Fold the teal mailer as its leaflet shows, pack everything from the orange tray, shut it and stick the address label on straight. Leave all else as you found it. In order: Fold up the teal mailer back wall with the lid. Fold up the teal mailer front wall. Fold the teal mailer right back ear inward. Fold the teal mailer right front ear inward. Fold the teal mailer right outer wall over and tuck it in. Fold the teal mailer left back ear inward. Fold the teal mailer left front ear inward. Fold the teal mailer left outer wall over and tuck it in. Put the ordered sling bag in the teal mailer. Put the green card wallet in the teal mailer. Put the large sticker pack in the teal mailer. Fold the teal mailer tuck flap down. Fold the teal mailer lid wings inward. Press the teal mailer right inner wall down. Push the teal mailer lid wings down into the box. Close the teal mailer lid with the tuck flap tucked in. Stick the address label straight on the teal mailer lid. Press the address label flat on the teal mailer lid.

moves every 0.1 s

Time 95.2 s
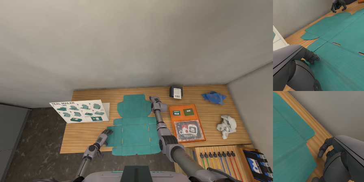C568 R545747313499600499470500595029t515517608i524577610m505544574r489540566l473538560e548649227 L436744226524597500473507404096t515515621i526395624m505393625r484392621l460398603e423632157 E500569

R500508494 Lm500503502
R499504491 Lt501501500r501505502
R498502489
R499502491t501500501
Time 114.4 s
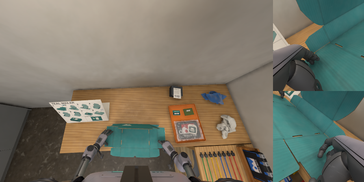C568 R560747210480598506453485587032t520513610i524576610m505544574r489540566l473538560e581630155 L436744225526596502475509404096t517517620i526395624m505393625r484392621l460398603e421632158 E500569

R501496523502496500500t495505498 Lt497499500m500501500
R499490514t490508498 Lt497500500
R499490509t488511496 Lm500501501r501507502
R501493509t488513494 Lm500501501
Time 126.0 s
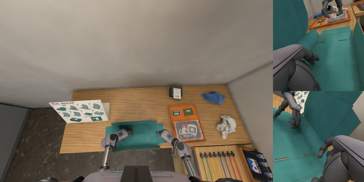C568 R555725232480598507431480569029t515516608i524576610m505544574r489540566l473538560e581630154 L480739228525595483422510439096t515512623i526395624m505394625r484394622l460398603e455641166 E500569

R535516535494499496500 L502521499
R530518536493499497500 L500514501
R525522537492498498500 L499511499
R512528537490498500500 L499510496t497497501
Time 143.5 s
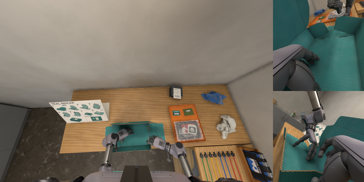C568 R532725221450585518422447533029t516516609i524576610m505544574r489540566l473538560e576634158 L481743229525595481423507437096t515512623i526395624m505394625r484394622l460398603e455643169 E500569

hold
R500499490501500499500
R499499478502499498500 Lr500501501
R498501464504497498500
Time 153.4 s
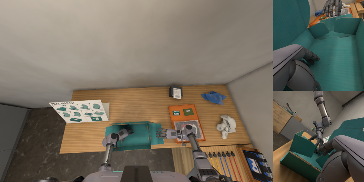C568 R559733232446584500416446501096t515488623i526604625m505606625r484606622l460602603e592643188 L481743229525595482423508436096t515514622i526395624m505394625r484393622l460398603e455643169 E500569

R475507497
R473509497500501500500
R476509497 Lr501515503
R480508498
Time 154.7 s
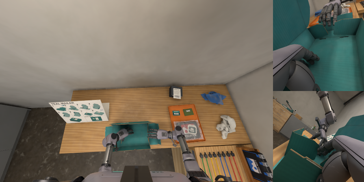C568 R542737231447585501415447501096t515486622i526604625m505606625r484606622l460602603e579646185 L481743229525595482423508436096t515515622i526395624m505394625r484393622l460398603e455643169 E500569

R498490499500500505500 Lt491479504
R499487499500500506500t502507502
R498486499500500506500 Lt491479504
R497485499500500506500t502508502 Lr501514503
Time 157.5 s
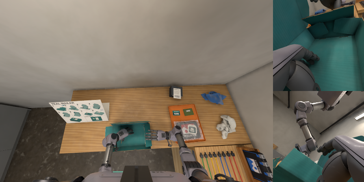C568 R530719229412547501453412501096t515488623i526604625m505606625r484606622l460602603e576649194 L481743229525595481423507436096t515513623i526395624m505394625r484394622l460398603e455643169 E500569

Lt492481503
Lr501513503
Lt492482503
hold
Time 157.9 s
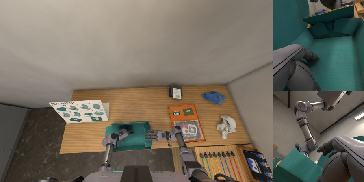C568 R530719229412547501453412501096t516489623i526604625m505606625r484606622l460602603e576649194 L481743229525595481423507436096t515513623i526395624m505394625r484394622l460398603e455643169 E500569

hold
hold
hold
hold
Rt499503500 Lt492482503r501512503
hold
Lt492483503
hold
Lt492484503
hold
Lt492485503
hold
hold
Lr501511502
Rt500503501
hold
Rt500503501 Lr501510502
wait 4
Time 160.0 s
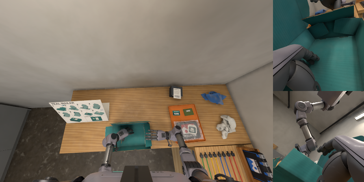C568 R530719229412547501453412501096t515489623i526604625m505606625r484606622l460602603e576649194 L481743229525595482423508436096t515513623i526395624m505394625r484394622l460398603e455643169 E500569

R500501499500498500500t500509503i500498500m500497500r500498500l500498501 Lr501510503
R500502499500495500500t500507502i499495500m500494500r501494500l501496502 Lr501509503
R500503499t500505501i499493500m500491500r501491500l501494503
R500504499499498500500t500502500i499492499m500490500r501490500l502493504 Lr501509502
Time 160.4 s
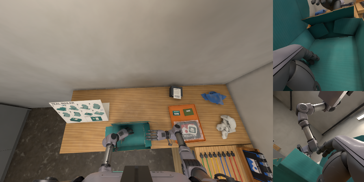C568 R530720229412547497453412499088t515494624i525596626m505599625r485598622l461597605e576649197 L481743229525595482423508436096t515513623i526395624m505394625r484394622l460398603e455643169 E500569

R500504498499498500500i499491499m500490500r501490500l502493504
R500504499499498500500i499490500m500489501r501490500l502492503
R500504499i499490500m500489500r501490500 Lt492486503
R500503499499499500500i499494500m500494500r500495500l501496501
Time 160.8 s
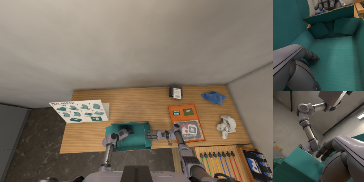C568 R530722228412547495453412499075t514494624i524583625m505585625r486585622l464585610e575650200 L481743229525595482423508436096t515513623i526395624m505394625r484394622l460398603e455643169 E500569

R500503499499498499500i500496500m500495500r500495500l500498499
R500504498t501507501i500499500m500499500r501494500l501497499 Lr501508502
R500504498500499498500t501511502i500497500m500499500l501495499
R500504498500500497500t501511502i500497500m500499500r500496500
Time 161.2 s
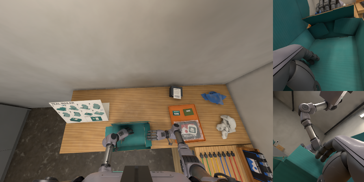C568 R531723228414550493450413498067t514499625i523580625m505582625r486579622l465580610e575650201 L481743229525595482424508436096t515513623i526395624m505394625r484394622l460398603e455643169 E500569

R499505498500500495500t501509501i500497500r500497500l501496500
R498506499500500491500i500498500 Lt492487503
R496507499500500487500t502505500i500498500m500498500r500498500
R496508499500500484500t501504500i500498500m500497500r500498500l500498500
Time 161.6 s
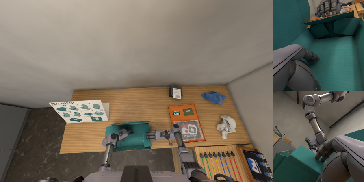C568 R530726228422563493437422498058t515506625i523578625m505582625r487576622l466577610e575649194 L481743229525595482424508436096t515513623i526395624m505394625r484394622l460398603e455643169 E500569

R497508499500500483500i500497500m500496500r500497500 Lr501507502
R498507499500500484500t500503500r500499500l501497500
R499506500499499484500i500497500 Lt492488502
R499505500499499484500r500499500l500499500
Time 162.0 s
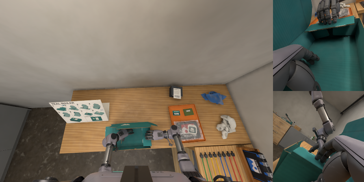C568 R530730228440579491421439498054t515509625i523577625m505580626r487576622l466574610e572647184 L481743229525595482423508436096t515513623i526395624m505394625r484394622l460398603e455643169 E500569

R500505500500500485500
R501504500500500490500
R501502500500500495500t500503499i500494499m500495499l500499500
Rl501497500 Lt492487502
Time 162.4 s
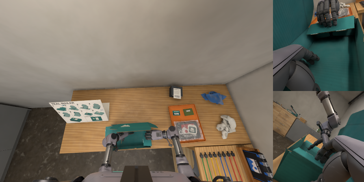C568 R530731228450586492414450498049t515512625i523575625m505578625r487575622l466573610e569646179 L481743229525595481423507436096t515513623i526395624m505394625r484394622l460398603e455643169 E500569

Ri500505500m500502500r500505500l499506500
R500500500500500500500t500501500i501508501l498508500 L500500500500500500500t492487503r501507502
Ri501508500m500504500
Ri500503500m500502500
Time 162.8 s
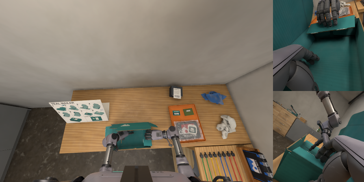C568 R530730228450586492414450498053t515513624i524582625m505581625r486580622l465580610e569646178 L481742229524595481424506436096t509505624i526395624m505394625r484398623l460398603e456642168 E500569

Ri500499500 Lt500497501r500501500
Lt501499500r500500499
Lt502500500r500498499
R501502500500500498500 L500505498501501498500t503501500r500497499
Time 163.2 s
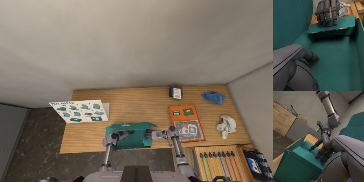C568 R530730228450586492414450498053t515513624i524581626m505582625r486580622l465580610e569646178 L481743229525595481423507436096t510506624i526395624m505394625r484398622l460398603e455642168 E500569

R503505499500500492500m500499501 L500510497501501497500t504503500r500497499
R504506499500500488500 L500514495501501496500t504503500r500497500
R505507499500500487500m500496500 L500514492t503501500r500498500
R505507499500500488500i500498500m500494500 Lt500500499r500498500
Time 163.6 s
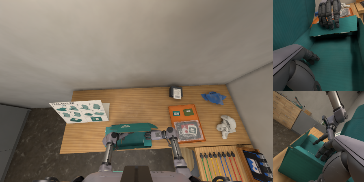C568 R532733228464593492407463497056t515513624i524583626m505585626r486582622l465580610e566646175 L481743231525595481423507437096t517511624i526395624m505394625r484394622l460398603e455643170 E500569

R506506498500501488500i500497500m500493499 Lt499501499
R507506498500501487500i500496500m500492499r500497500 L501514487502501496500
R508507499500500486500i500495499m500491498 Lt497498501
R509506499500500488500i499494499m500491498r500496500 Lr500503501
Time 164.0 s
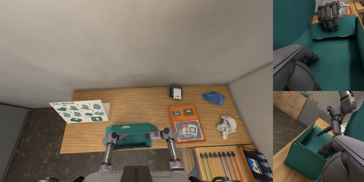C568 R534735228480598492402480497054t515513624i524582625m505583626r486582622l465580610e560645173 L480744230524595481423507437096t519517622i526395624m505393625r484390621l460398603e455643170 E500569

R507504499500500493500m500491498r500496499 L503512490t494495502r500505501
Rr500496499 Lt494493502r501506502
Ri500495500 Lt493492502
Rm500492499r500496500 Lt493491502r501507502
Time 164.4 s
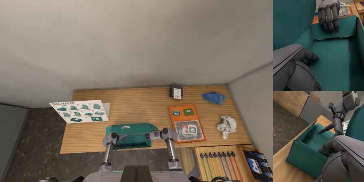C568 R535736229483598492401483497053t515513624i524581625m505582625r486582621l465580610e558645172 L480744230525595482423508437096t518517621i526395624m505393625r484390620l460398603e455643170 E500569

R505501498t500502500i500499500m500497500r500499500l500498500 Lt492490503r501508502
R504501498499500500500t500505500m500499500r500500501l501496500 Lt492489503r501508503
R503502498498500500500i500499500m500499500 Lt491488503r501509503
R502503499497500501500t500504500i500499500m500499500l500501500 Lt491487504m500501501r501510503
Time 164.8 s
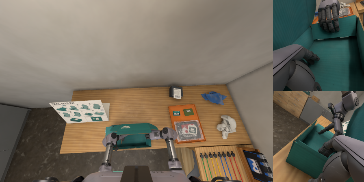C568 R535736228483598491402482497050t515517625i524582625m505583626r486583622l465579609e558645173 L481744230525595482423508436096t517517621i526395624m505393625r484390621l460398603e455643170 E500569

R502503499496499502500t500504500i500499500m500499500r500500499 Lt492486503
R501503499495499502500t500504500 Lt492485504r501511503
R500503499493499502500t500504500 Lt492485504m500501500r501512503
R500503499492499503500t500503500 Lt492484505
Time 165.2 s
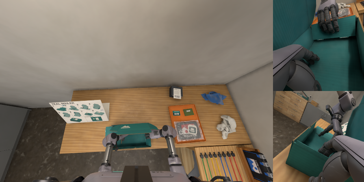C568 R534736229479596483402478497045t515522625i524582625m505583626r486583621l465580609e559647177 L481744230525595482423508436096t516517621i526395624m505393625r484391621l460398603e454643169 E500569

R500503499491498504500t500503500 Lt492483504r501513503
R499504499490497505500t500503500 Lt492481504
R499504500489497506500t500503500 Lt492481504r501514504
R500503501488497505500t500503500 Lt492482504r501515504
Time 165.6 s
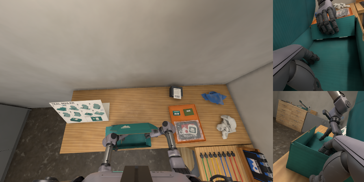C568 R533737228472590468405470497041t515525625i524581625m505582626r486583621l465581609e561650187 L480744229526595482423509437096t515513621i526395624m505393625r484390621l460398603e454643169 E500569

R501502501489497504500t500503500 Lt492486503
R501502501490497504500t500503500l500499500 Lt491490503r502517504
R502502500490497503500t500503500 Lt491493502
R502503501490496503500t500503500l500499500 Lt490496501r502518504
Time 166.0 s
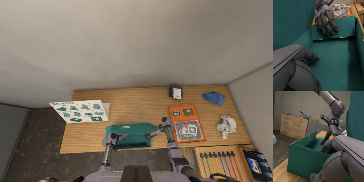C568 R533738228469583454407464497037t515529625i524581625m505582626r486583621l465582609e561651198 L481744230526595483423510436096t515515620i526395624m505394625r484392621l460398603e454643169 E500569

R501503500491497502500t500503500l500499500 Lt490497500
Rt500503500 Lt490499500
Lt490500499r502517504
Rt500502500
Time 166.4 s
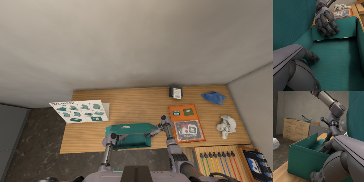C568 R532738229469581450408462496034t515532625i524581625m505582626r486583621l465582609e561652203 L481744230527595484424511436096t514518619i526395624m505394625r484394622l460398603e454643169 E500569

Rt500503500 Lt490498500
hold
Rt499503500
Rt500500499i500499500 Lr501514503
Rt501512495i499492500m500495499r500498500l500497501
Rt503524489i499486498m500492498r500496500
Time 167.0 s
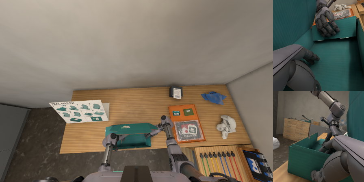C568 R533738229469581450408462496029t515536624i523579625m505582625r486583621l465582609e560652202 L481744230527595484424511436096t514519619i526395624m505394625r484395622l460398603e454643169 E500569

Rt503529486i499483497m500490498r500495500l500496501 Lt491496500
R501502499496501500500i499486497r500496500l500498500
R501502499t503527487i499486498r500496500l500498500 Lt491497500r501513503
Rr500496500l500499500 Lt491497501
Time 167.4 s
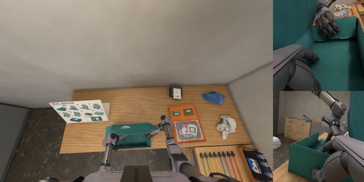C568 R533738229470581450407463495022t515539623i523575625m505577625r486578621l465580609e560652203 L481744230527595484424511436096t514518619i526395624m505394625r484394622l460398603e454643169 E500569

Rt503527487r500496500l500498500 Lt491496501r501513502
Ri499487497l500498500
Rr500496500l499497500
Rl499497500
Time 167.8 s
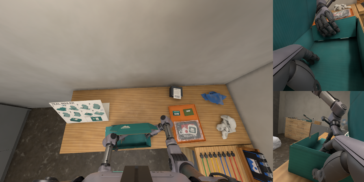C568 R533738229471581450407463494021t515539623i523574625m505576625r487576622l465579609e560652203 L481744230527595484424511436096t514518619i526395624m505394625r484394621l460398603e454643169 E500569

Rl499497500
Rr500496499l499497500 Lr501513503
Rl499497500
Rl499497500
Rl499497500 L499511492
Rl499497500
Rl498497500
Rl498498500 L499511492
Rl498499500 Lr501513504
Rl498499500
Rl498498501
Rl497498501
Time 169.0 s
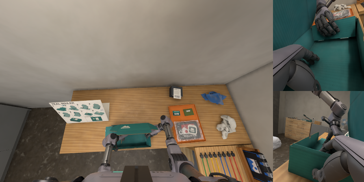C568 R533738229471581450407463494021t515539623i523574625m505576625r487576621l466576609e560652203 L481744230527595484424511436096t514517620i526395624m505394625r484393622l460398603e454643169 E500569

Rl497497500 Lr501514503
Rl497498500
Rl497498500
Rl497498500
Rl496498500 Lr501514502
Ri500488497l496498500
Rt503525488i500488497l496498500
R501503499497502501500t503523490i500489498m500497500l496498500
R500505499499500500500t503522491i500490498m500498500l496498500
R500507499t502521491i500490498l496498500
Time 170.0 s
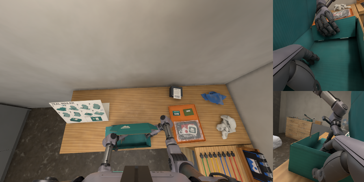C568 R533738229472582451407464492020t516540623i523574625m505576625r487575621l466576609e559652203 L481744230527595483424510436096t514518620i526395624m505394625r484394621l460398603e454643169 E500569

R500509499498502501500t501519492i500490498l495499500
R499511499t501520491m500497499l500498501
R499513498t501519491
R499515498t500518492i499490498 Lt493497500r501512503
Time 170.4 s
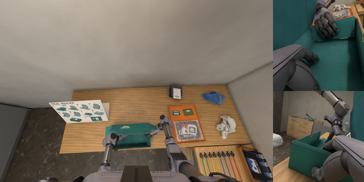C568 R533739229472583452408463489018t519542622i523575625m505575625r487574621l466576609e559652204 L481744230527595483424511436096t513517619i526395624m505394625r484395621l460398603e454643169 E500569

R499517498
R499518497r500498500 Lr501511503
R499500499500500500500r500498500 L499500499500500500500t494497501
R499500500 Lr501509503
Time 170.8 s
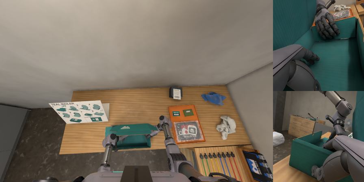C568 R533740229473585454408464486015t520544621i523574625m505574624r487572621l466576609e558652203 L481744230527595485424511436096t512517619i526395624m505394625r484400623l460398603e454643168 E500569

Rt498514494
Rt498514494i499489498m500498500r500498500 Lt499499501r500503501
Rt499514494l500499500 Lt501499501r500501501
Rt499515493i499489498 Lt502499501
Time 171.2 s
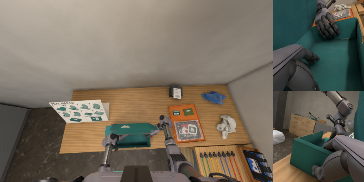C568 R533739229474586455408464485013t519545621i523574625m505573624r487570621l466574609e558652202 L481743230527595485424511436096t509517620i526395624m505394625r485401624l460398603e454643168 E500569

R498501500495504501500t500521489i499486497m500497499r500500501l500498500 L499507498498502500500t502499501r500499500
R498499499492507501500t500522488r500501500l500498500 L497512497497505499500t503499501
R498499498489509501500t501524487m500497499r500499500l500498500 L497514496t503499501r500497499
R498499498488510502500t502526486m500499500r500499500l500498500 L498514496497502501500t502500500r500495499
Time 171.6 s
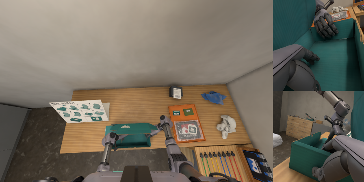C568 R533739229472583452407464491013t517542622i523571625m505571624r487570621l466574609e559652203 L480743230528595483422512439096t514516621i526395624m505394625r484400623l460398603e452644170 E500569

R498500498490509502500t504528486i499491498r500498500l500498500 L499513496497501501500r499495499
Rt506530485i500493499m500498500r500501500l500498500 L500513496r499494499
Rt507531484i500494499r500502500l499498500
Rl499498500 Lr499494499
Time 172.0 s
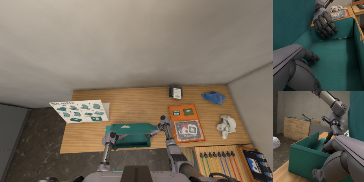C568 R532738228471581450407464496015t515539623i522569625m505570624r487570621l466574609e560652202 L480744230526595482421511440096t516515621i526395624m505394625r484395622l460398603e453644171 E500569

Rt508532482m500499499r500499500l499498500
Rt508533482r500497499l499498500
Rl499498501
Rt508532483r500501500l498498501 Lt497500500
Rl498498500 Lr500500501
Rt509532482r500500501l498498500
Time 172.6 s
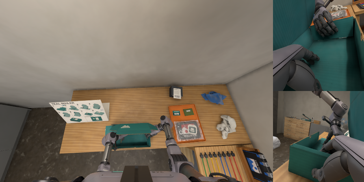C568 R532738228471581450407464496015t516539623i522569625m505570623r487570621l466575609e560652202 L480744230526595481421510439096t516515621i526395624m505394625r484392621l460398603e453644171 E500569

Rt509532483i499495498m500500501r500498500l498498500 Lr500501501
R499503499494504502500t509530485i500496499m500501501r500499500l498498500 Lt497501500
R499505500496502501500t508529485i500497499r500502500l498498500 Lt496501500r500502501
R498507500t508527486l498498500
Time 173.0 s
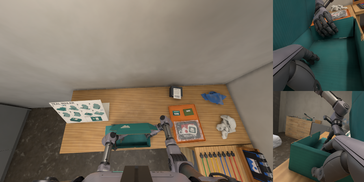C568 R532739229472583451407464493015t519541623i523571625m505571624r487570621l466575609e559652202 L480744230526595482421510439096t516516621i526395624m505394625r484392622l460398603e453644171 E500569

R498509499494504501500i499495499r500501500l498498501
R498511498t499521490i499492498m500499499r500498500l500497501 Lr500502501
R498512498l500497500
R498514497t498520491r500499500l500498500
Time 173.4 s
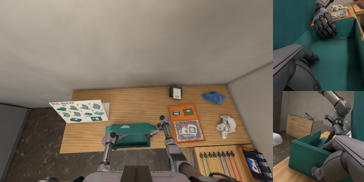C568 R532739229473584453407464490013t519542622i523570624m505570624r487569621l466575609e559652203 L480744230526595482421510439096t515517621i526395624m505394625r484393622l460398603e453644171 E500569

R497517497r500502500l500498500 Lt496499500r500502501
R499500499500500500500 L499500499500500500500
R499499499501500500500
Rt500515493i500493498r500497500l500498500 Lt496498500
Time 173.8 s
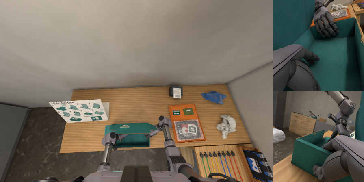C568 R532739228475586455407466486007t517547621i522568624m505570623r487571621l466574609e557652200 L480743230525595482421509439096t511517620i526395624m505394625r484394622l460398603e453643170 E500569

Rt501515493i499492498m500499500l500498500 Lt500499500r500501500
Rt501516493 Lr500500499
Ri500494499l500498500 Lt502498501r500499499
R500503498t501513495i500497500m500501501r500501500l500498500 Lt503499501
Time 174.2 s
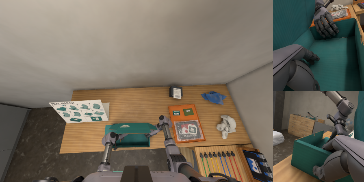C568 R532739229474585454407465487008t517545622i522567624m505569623r487568621l466574609e558652202 L480743231526595482421510439096t511517619i526395624m505394625r484394622l460398603e453644170 E500569

R500505497t501510496i500498500m500502501l499499500 Lt503499501
R500508497t501508497i500499500l499499500 Lt504499501
R500511497t501507497i500500499m500502500l499499500
R500513496t499506498i500501500 Lt504499501
